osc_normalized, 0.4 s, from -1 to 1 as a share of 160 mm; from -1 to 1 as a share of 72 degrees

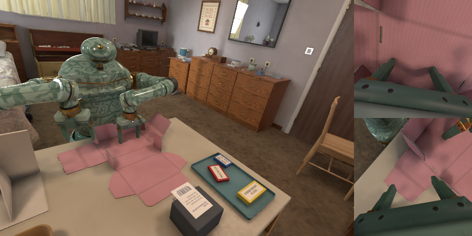R 534 -218 98, -5 17 -98, 57 82 11, 87. L 526 4 15, 0 0 -100, 1 -100 0, 86. Base. Camera 1230 -381 550, -64 63 -45, 65 75 13

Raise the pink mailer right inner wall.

[0.107, -0.243, -0.308, -0.047, -0.068, 0.332, -0.64, 0.000, 0.000, 0.000, 0.000, 0.000, 0.000, -0.57, 0.000, 0.000, 0.000]
